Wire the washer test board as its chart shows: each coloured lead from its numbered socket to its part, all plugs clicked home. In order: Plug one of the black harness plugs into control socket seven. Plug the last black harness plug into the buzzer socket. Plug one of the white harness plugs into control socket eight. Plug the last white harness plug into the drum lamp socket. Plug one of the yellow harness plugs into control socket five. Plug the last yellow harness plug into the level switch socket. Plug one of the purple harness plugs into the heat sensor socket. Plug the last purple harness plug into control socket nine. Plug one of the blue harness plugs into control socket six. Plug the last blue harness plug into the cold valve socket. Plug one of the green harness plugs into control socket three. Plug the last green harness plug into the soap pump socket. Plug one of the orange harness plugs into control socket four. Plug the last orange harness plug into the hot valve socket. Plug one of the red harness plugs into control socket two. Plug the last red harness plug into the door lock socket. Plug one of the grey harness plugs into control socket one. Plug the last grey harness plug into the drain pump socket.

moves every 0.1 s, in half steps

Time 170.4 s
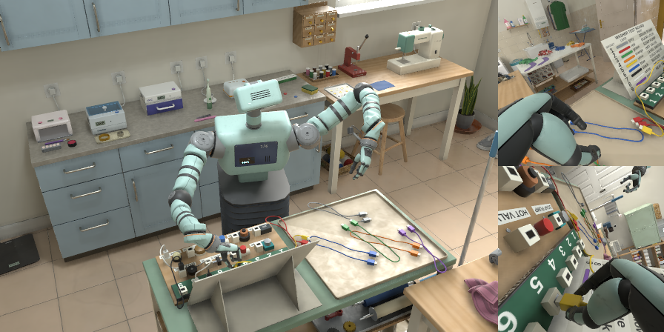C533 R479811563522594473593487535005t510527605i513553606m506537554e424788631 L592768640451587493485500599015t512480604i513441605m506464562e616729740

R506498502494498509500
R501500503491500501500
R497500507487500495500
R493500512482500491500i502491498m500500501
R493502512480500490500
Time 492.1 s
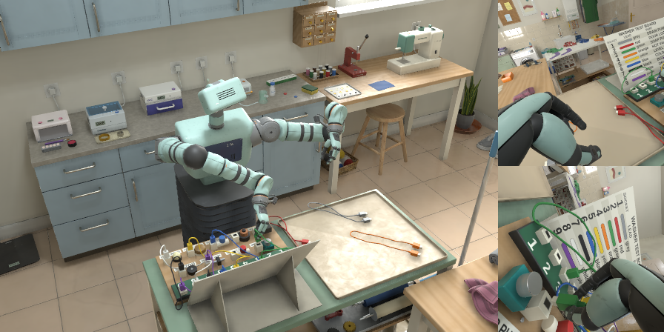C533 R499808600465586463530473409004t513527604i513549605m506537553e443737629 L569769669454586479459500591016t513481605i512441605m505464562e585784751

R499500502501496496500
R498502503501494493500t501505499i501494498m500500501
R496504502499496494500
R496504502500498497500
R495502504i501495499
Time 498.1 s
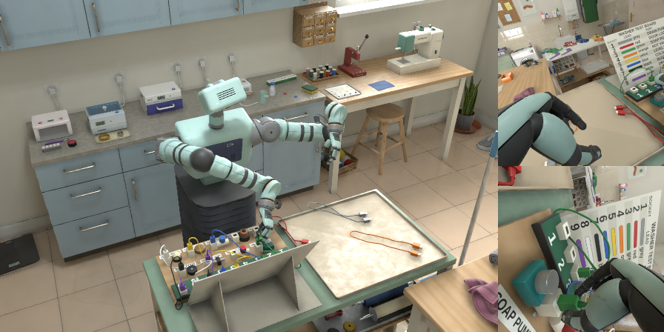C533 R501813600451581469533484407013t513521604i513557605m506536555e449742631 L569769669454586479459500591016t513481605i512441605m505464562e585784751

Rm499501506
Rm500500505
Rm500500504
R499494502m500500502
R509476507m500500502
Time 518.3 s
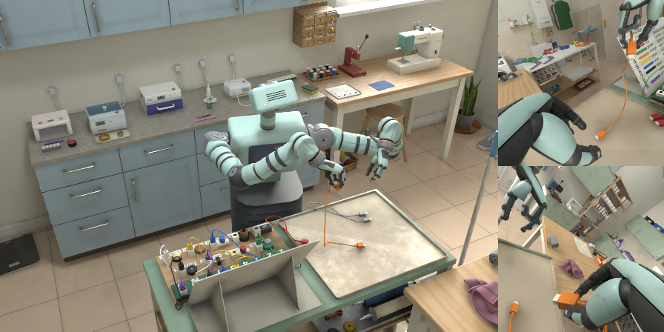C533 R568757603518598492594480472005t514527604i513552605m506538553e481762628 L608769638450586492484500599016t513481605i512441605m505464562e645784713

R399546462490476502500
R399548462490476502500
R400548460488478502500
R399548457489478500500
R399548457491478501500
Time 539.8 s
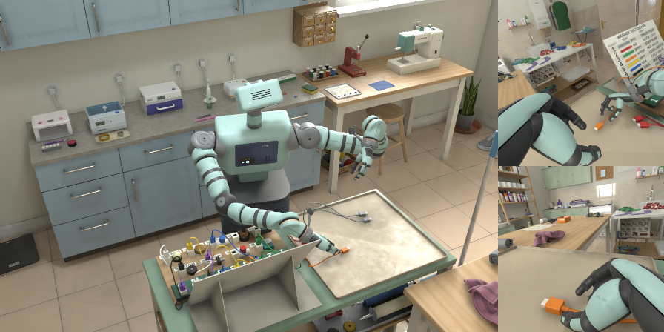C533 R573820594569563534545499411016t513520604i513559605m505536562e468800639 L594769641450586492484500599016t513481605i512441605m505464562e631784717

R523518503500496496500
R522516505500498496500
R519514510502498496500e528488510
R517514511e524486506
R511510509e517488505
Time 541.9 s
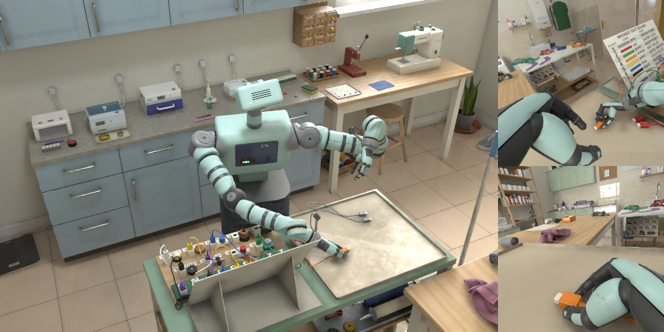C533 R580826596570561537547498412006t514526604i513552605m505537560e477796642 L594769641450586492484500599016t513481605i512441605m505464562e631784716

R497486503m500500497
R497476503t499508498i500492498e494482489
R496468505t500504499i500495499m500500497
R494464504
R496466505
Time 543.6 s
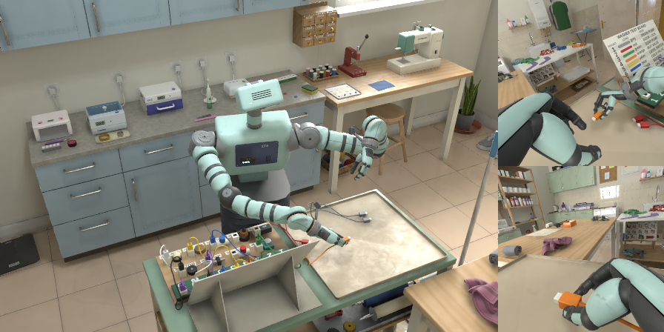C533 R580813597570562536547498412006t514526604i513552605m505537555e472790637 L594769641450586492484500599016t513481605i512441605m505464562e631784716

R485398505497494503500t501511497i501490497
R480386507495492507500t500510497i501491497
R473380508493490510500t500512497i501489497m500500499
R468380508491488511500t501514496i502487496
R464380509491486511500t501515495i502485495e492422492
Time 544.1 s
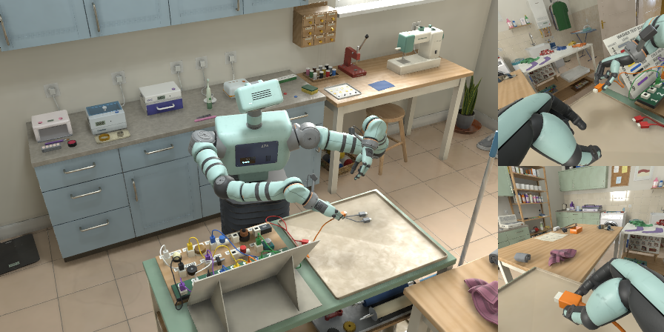C533 R573780598561570537555497416005t514527604i513552605m505538553e468773632 L594769641450586492484500599016t513481605i512441605m505464562e631784717

R459384509488484512500t501517494i503483494e493420495
R453386508486482513500t501518493i503481493
R443392506482480516500
R433398504478476517500
R421412501474472520500
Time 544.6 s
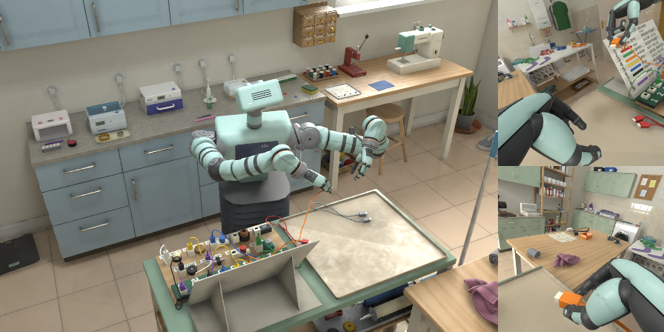C533 R558752599543584534571492430005t515527604i513552606m505538553e464753631 L594769641450586492484500599016t513481605i512441605m505464562e631784716

R409426499470470520500
R403444494467468516500
R399462492465468516500
R397478491466466514500
R395490491465466511500
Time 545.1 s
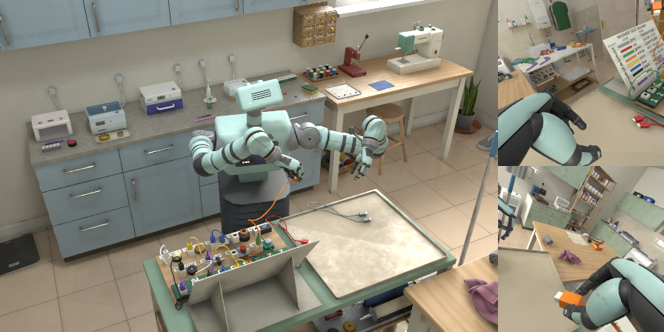C533 R530741596523596514589485458005t515528604i513552606m505538553e451746630 L594769641450586492484500599016t513481605i512441605m505464562e631785716

R396502489464466509500
R396512489465466507500
R394526490464466504500
R395540491464464502500
R400558490467466501500
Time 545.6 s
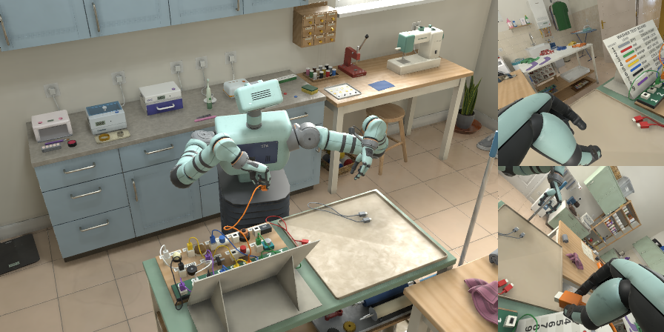C533 R502748592520597485598479495005t515528604i513552606m505538553e429757628 L594769641450586491484500599016t513481605i512441605m505464562e631785717

R409576490468468498500
R422592493474472495500
R434600496480476496500
R445608496484480497500
R453612498486484498500
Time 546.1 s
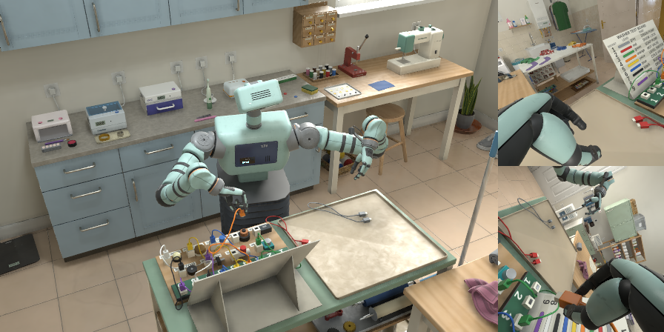C533 R485771589528591470595477521005t515528604i513552606m505538553e412783633 L594769641450586492484500599016t513481605i512441605m505464562e631785717

R460616498486486496500
R463614500489486495500e488594543
R470608500491488496500t499514495i503483493e497584542
R478596501492492499500t500516494i504481492e501568538
R487578501496496500500t500514495i503483493
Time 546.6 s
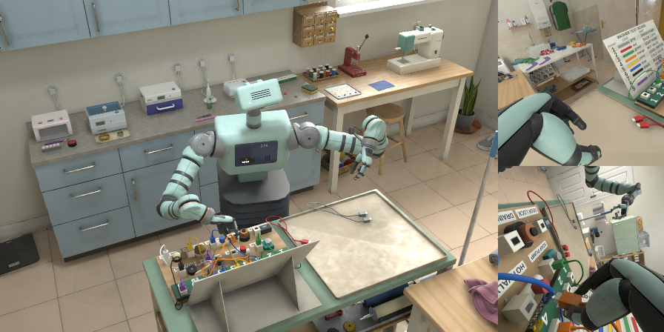C533 R476803588536586464591477534005t514527604i515551605m505538553e408807645 L593769641450586492484500599016t513481605i512441605m505464562e630785717

R493554501t500510497i501490496
R497528503t500508498i499492497
hold
hold
hold
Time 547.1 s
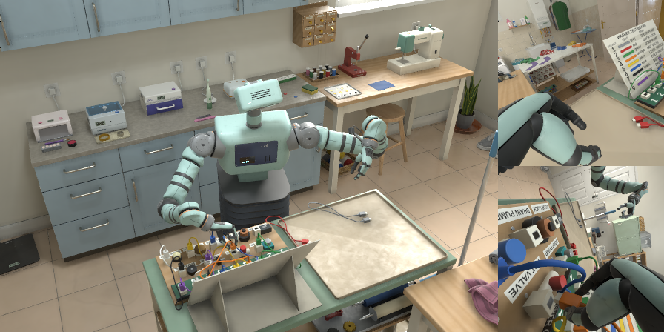C533 R476809588536586463591477535006t513526604i513552605m505538553e408811648 L594769641450586492484500599016t513481605i512441605m505464562e630785717

hold
hold
R500498500
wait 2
R499496502
hold
R499498502498498499500
R497502503491494496500t500508498i501493498
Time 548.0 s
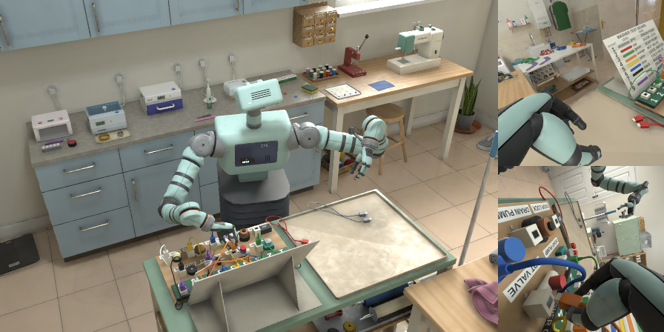C533 R476809588536586463591477535006t513526604i513552605m505538553e408811648 L594769641450586492484500599016t513481605i512441605m505464562e630785717

R497508503484492496500t500507498
R498508504488494497500i501494498m500500501
R499504502
R496502500t500506499i501494499
R494500500m500500501
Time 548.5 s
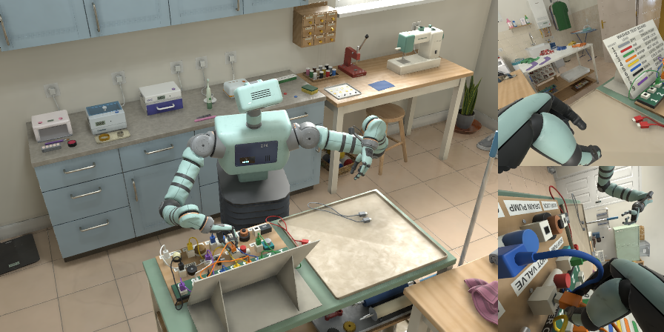C533 R476811588539582459589478541007t513526604i513552605m505538554e409814650 L594769641450586492484500599016t513481605i512441605m505464562e630785717

R494498498499500502500
R498498499496498505500m500500501
R504498502492498514500t500507498i501493498
R507498503491498522500
R508496501493498517500
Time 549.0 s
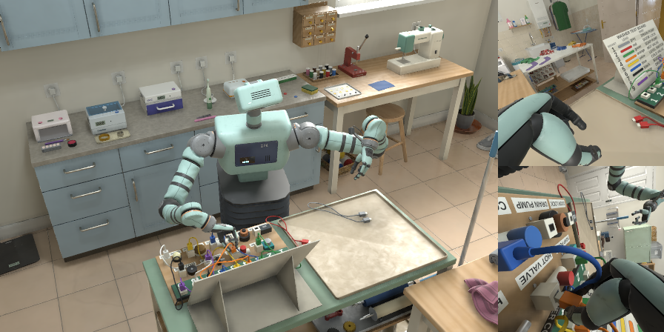C533 R476811587532584455590489543006t513526605i513552606m505537554e409812648 L594769641450586492484500599016t513481605i512441605m505464562e630785717

R504498500494498508500
R500500504491500501500
R497500507485500494500
R493500510482500490500i501492498m500500501
R493502510480500491500t501508498i501491498e507540529
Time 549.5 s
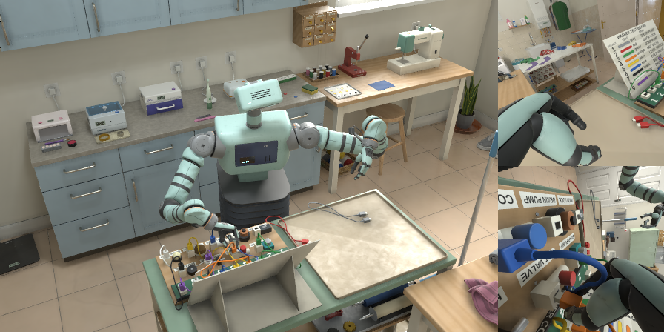C533 R476812588532578446590493544006t513526604i513552606m505537555e408815650 L594769641450586492484500599016t513481605i512441605m505464562e630785717

R495506511480500491500t501510497i501490497m500500499
R495508511484500491500t501511497i502489496
R495504507491500496500t502512497i502487496m500500498
Rt502513496i502486495
hold
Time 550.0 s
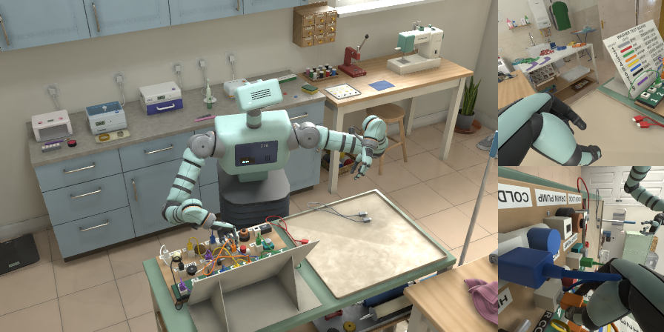C533 R476812590535569437589494544005t511527604i513552606m505537553e410822656 L594769641450586492484500599016t513481605i512441605m505464562e630785716

hold
R497504501505500493500t503521492i504478491m500500501
R496506500509498489500t505531485i506469483
R494508500t506533484i507467482
R494508498m500500499
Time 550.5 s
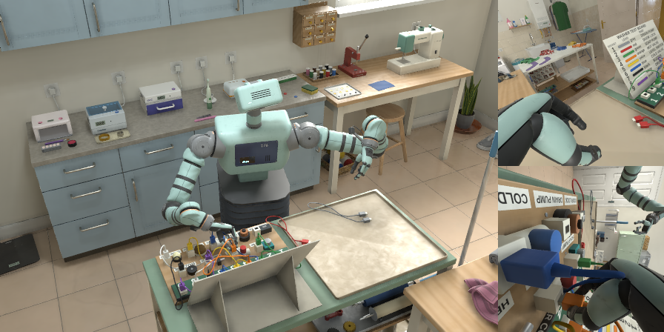C533 R475813590540570440589488545003t510529604i513552606m505537554e410822656 L594769642450586491484500599016t513481605i512441605m505464562e630785716

R496508500t507531484i507467481
R495510502t507532484i507466481
R496512500
R498512499
R499514497
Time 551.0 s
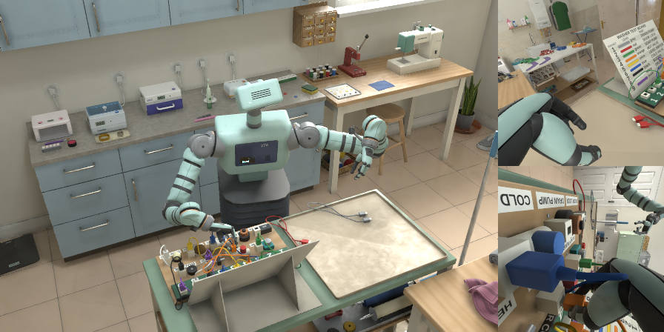C533 R475813590540570440589488545003t508530603i513553606m505537553e410823657 L594769642450586491484500599016t513481605i512441605m505464562e630785716

hold
R497514497
R494514493
R493514495
R493514495
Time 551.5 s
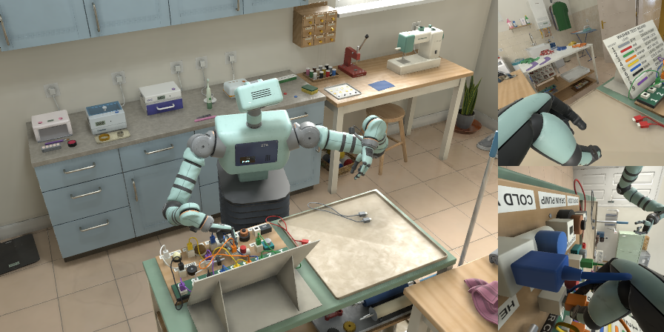C533 R475814590540569440589488545002t507531603i513554606m505537553e410823657 L594769642450586491484500599016t513481605i512441605m505464562e630785716

R493516497
R494516498
hold
R497514497502500501500i508463480
hold
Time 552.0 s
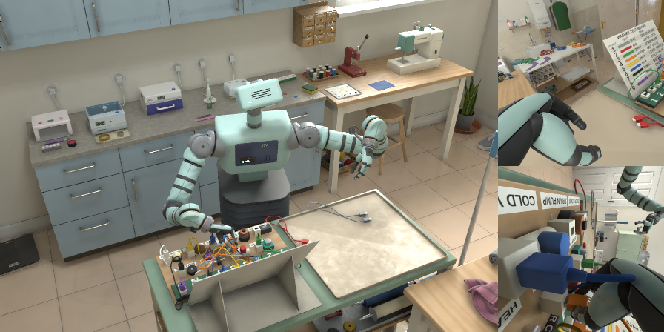C533 R475815590540569440589487545002t505532603i512554606m505537553e410824658 L594769642450586491484500599016t513481605i512441605m505464562e630785716

hold
R498504499t511529485
R500498500t510521491i506472487m500500502
R500498500t508503499i502490496m500499506
R499498502501500503500t507490501i501503499
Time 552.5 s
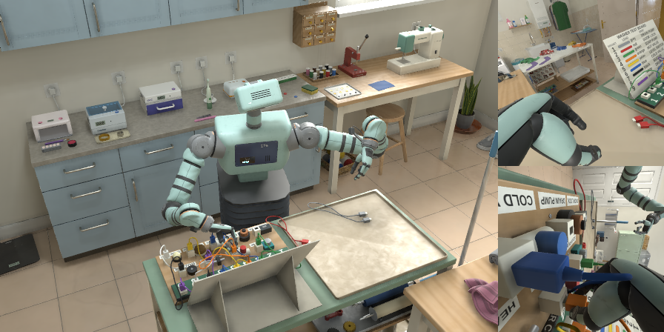C533 R475814590539570441589488544004t508529603i513554606m506536556e409823657 L594769641450586492484500599016t513481605i512441605m505464562e630785716

R500496500509500510500t506489501i500505499m500500507
R503490499516500518500t505490501i500506500
R503486497520502519500t502494501i500504500m500500502
R503486497520502519500t500498500i500501500m500500501
R503486497519502521500t499501500
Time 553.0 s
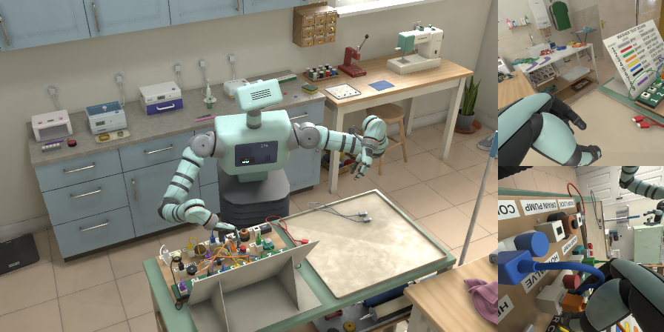C533 R476813589526584453591496542017t513518604i513560605m506536562e408813649 L594769641450586492484500599016t513481605i512441605m505464562e630785717

R504486500517502520500
R502490501512500512500
hold
R497496501500500500500
Rt500503500i500498500
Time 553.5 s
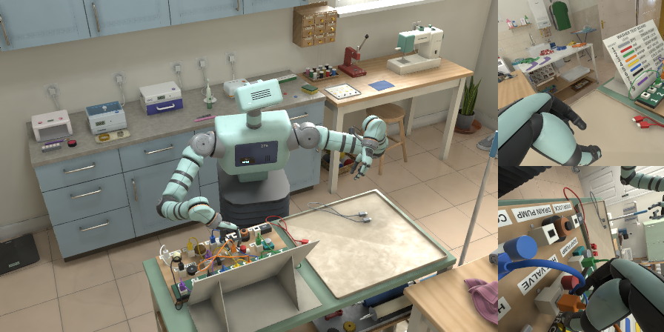C533 R476811589519589459591500542016t513520604i513560605m506536562e408806644 L594769641450586492484500599016t513481605i512441605m505464562e631785717

Rt500505500i500496500
hold
Rt500504500i500496500
Rt500504500i500496500
Rt500502500i500496500
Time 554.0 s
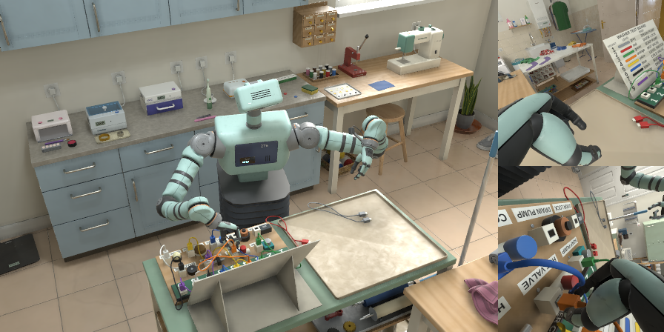C533 R476811589519589459591500542007t513525605i513554605m506536562e408806644 L594769641450586492484500599016t513481605i512441605m505464562e631785717

Rt500499500i500496500
Rt500503499i500498499
Rt501510497i501493498m500500499
Rt501517495i502488496m500500497
Rt501517494i502486495
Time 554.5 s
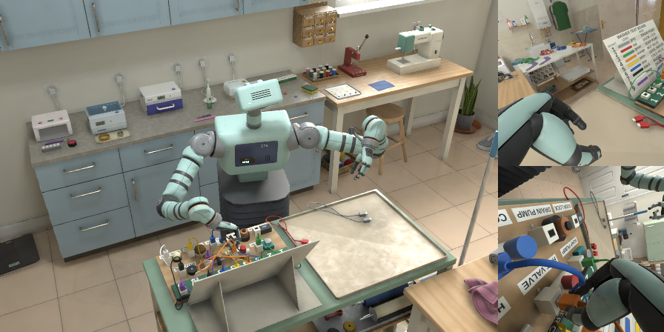C533 R476812589519589459591500542005t513527604i513553605m506537560e408806644 L594769641450586492484500599016t513481605i512441605m505464562e631785717

Rt501516495i502485495m500500497
Rm500500497
hold
Rt502515495m500500497
R499500502t502519493i503482493
R497506501502498494500t504528487i506473486m500500498
R494512500502496490500t504531484i506470483m500501498
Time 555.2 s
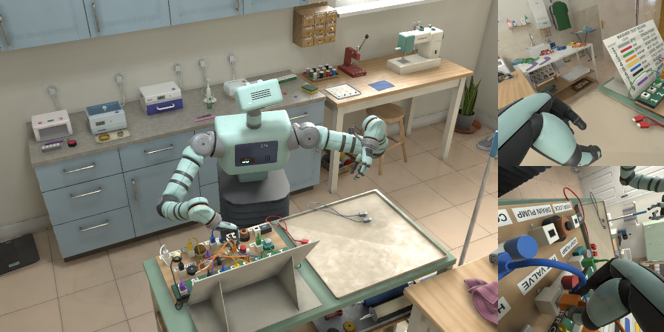C533 R476812589521589459591498542004t512528604i513552605m506537555e408807644 L594769641450586491484500599016t513481605i512441605m505464562e630785717

R492514499t505532484
R493514497501498498500i506470483m500501498
R494514498
R496514500502500501500
R497516501
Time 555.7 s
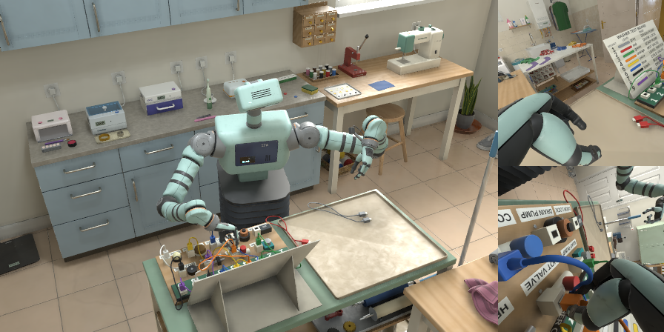C533 R476812589525588460590495544004t511529603i513553605m506538553e408808646 L594769642450586491484500599016t513481605i512441605m505464562e630785716

hold
R501510498
R502510496
R498512495
R496512494e511510500
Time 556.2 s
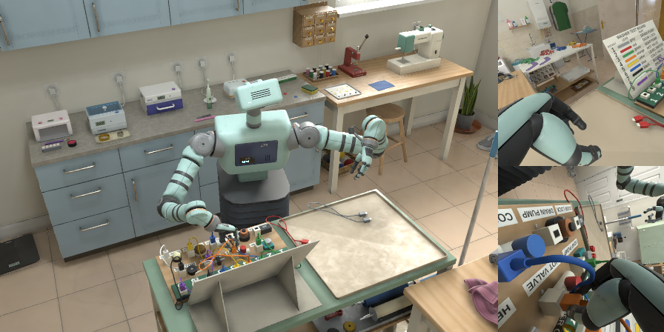C533 R476813589525588460590495544004t511529603i513553605m506538552e408808646 L593769642450586491484500599016t513481605i512441605m505464562e630785716

R494512493
R493514495
R493514497
R494516500
R497516501
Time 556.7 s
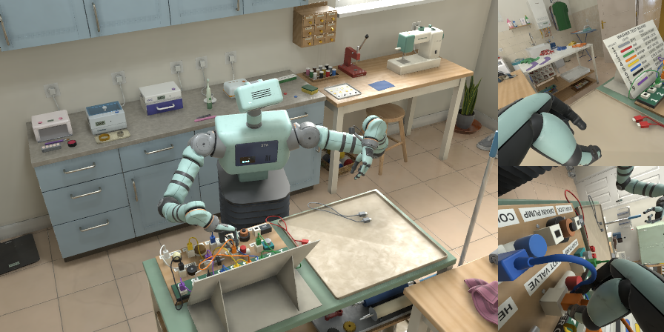C533 R476814589525588460590495544003t510530603i513554605m506538552e408809646 L594769642450586491484500599016t513481605i512441605m505464562e630785716

R500514500
R499514497
hold
R500514496
hold
R497514497
hold
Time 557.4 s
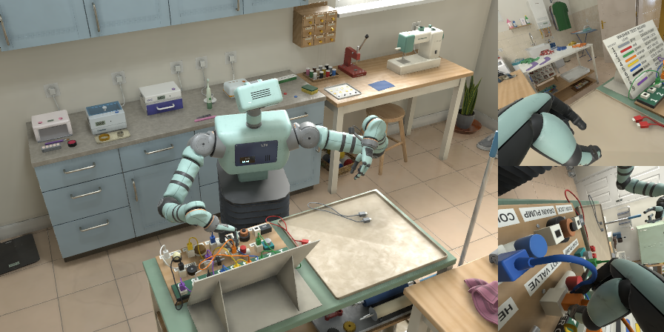C533 R476814589525588460590495543003t510530603i513554605m506538552e408809646 L594769642450586491484500599016t513481605i512441605m505464562e630785716

R499512497t506527487i506470485
R498504499t505520492i504476491
R500496500t504516494i503481493
R500492500t504512496i503484495
R499492502t503510497i502487496
